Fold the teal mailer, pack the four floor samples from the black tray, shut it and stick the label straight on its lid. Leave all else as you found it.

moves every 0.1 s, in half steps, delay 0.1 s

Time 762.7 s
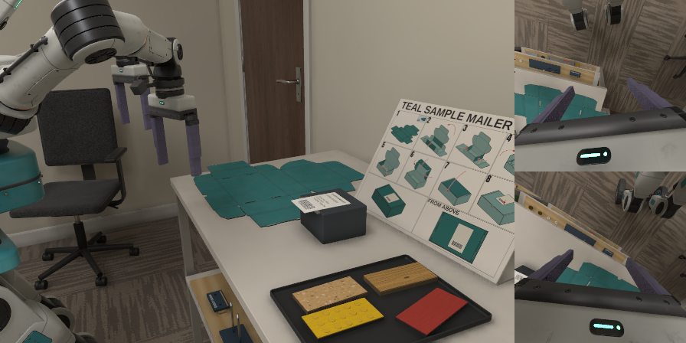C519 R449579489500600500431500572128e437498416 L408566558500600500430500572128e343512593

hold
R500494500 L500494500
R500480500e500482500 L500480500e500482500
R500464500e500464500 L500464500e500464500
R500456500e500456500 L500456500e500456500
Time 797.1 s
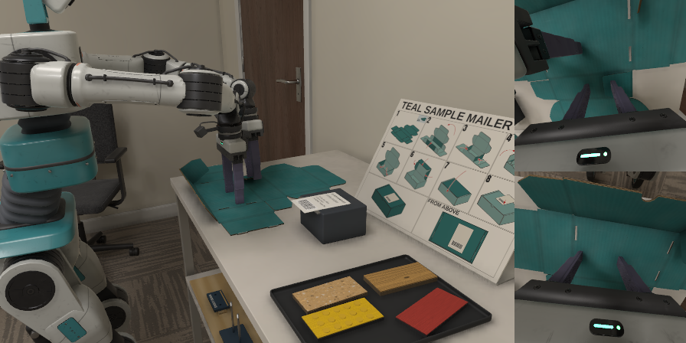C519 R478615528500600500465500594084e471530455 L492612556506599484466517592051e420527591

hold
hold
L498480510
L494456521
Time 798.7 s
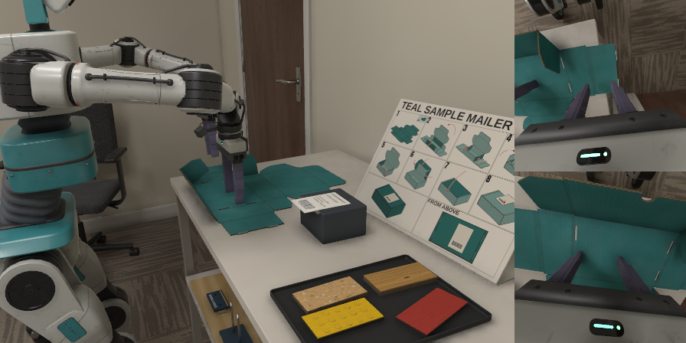C519 R478615528500600500465500594084e471529455 L456603593505599491465510593051e388516626

L470544522
L487544510
L497542503
L502538501e510506496
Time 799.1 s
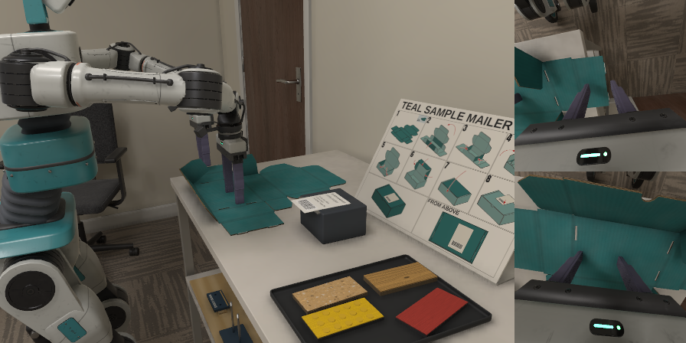C519 R478615528500600500465500594084e471529455 L450613596503600493465508593051e383521629

L505524493e513500494
L510508485e511502494
L511504478
L510504480
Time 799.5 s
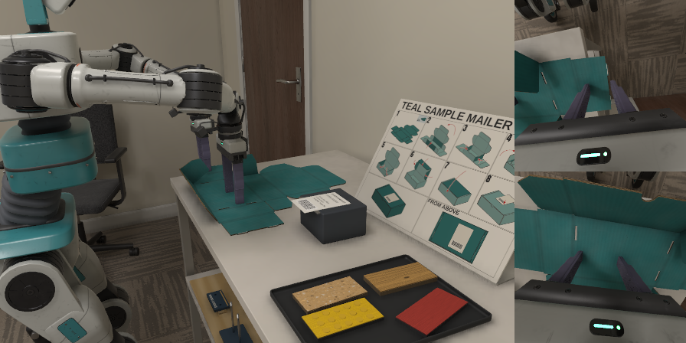C519 R478615528500600500465500594084e471529455 L451616594503600493465508593050e385521628

L507500488
L506494490
L506488490
L506482490
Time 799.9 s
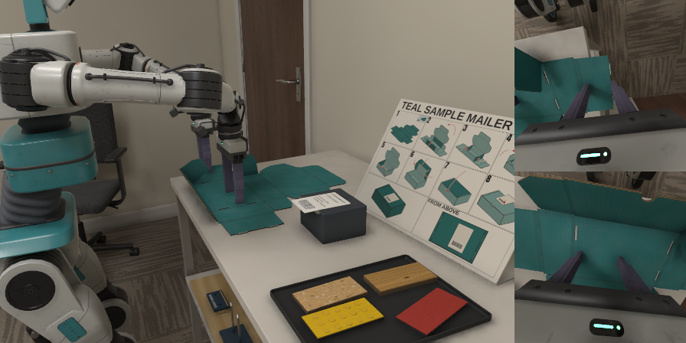C519 R478615528500600500465500594084e471529455 L451615594503600494465507593052e386521627

L507480488
L509476484494500498500
L510472480
L511470477
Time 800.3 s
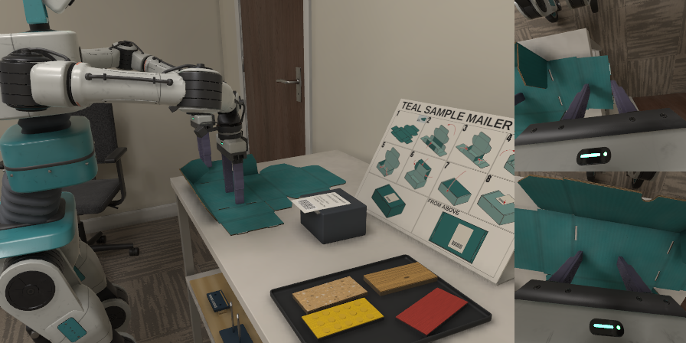C519 R478615528500600500465500594084e471529455 L451609593503600493464507593052e385519628

L513470473
L513470467494502500500
L516472461492502499500
L517478457
